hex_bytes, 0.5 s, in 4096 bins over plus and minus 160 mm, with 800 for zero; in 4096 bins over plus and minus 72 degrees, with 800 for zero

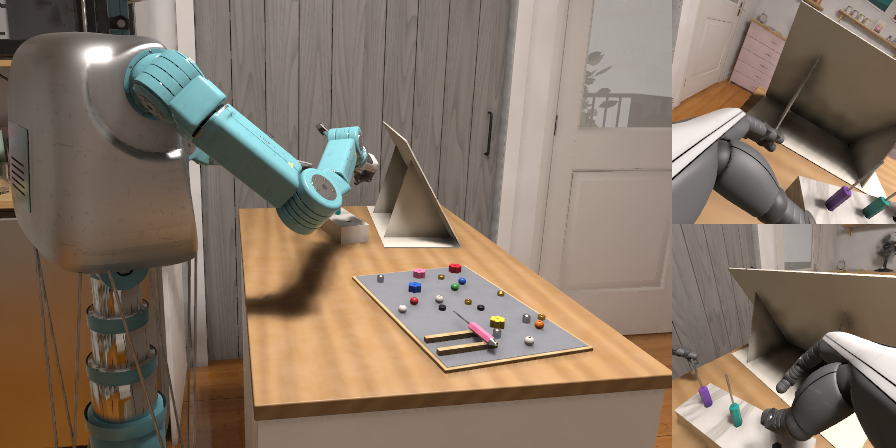R 43 313 1523, -32 72 61, 85 -6 52, 12, tips 15 28 124, 15 66 125, 7 44 74. L -56 368 1758, 48 37 -80, -82 -12 -55, 96, tips 15 12 123, 21 -106 124, 4 -106 125. Base. Camera 463, 0 27 96, 100 -2 0

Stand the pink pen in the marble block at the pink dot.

5E67316208F04C3633E05800800800800800800800800800800800800800800800000800800800800800800800800800800800800
